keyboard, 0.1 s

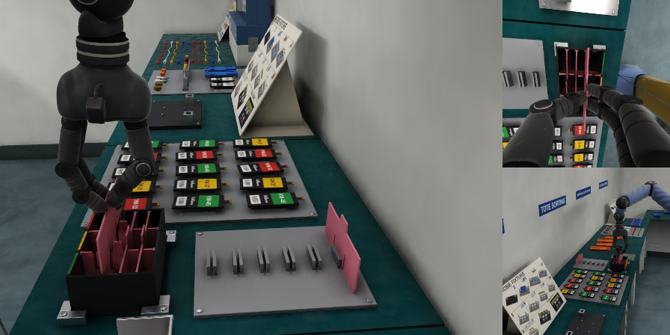R -192 289 594, -9 100 3, -99 -9 -8, 0, tips 0 -9 176, 15 10 178, -15 10 177. Camera 416, 0 39 92, 100 0 0

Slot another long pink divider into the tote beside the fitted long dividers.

> f1 w1
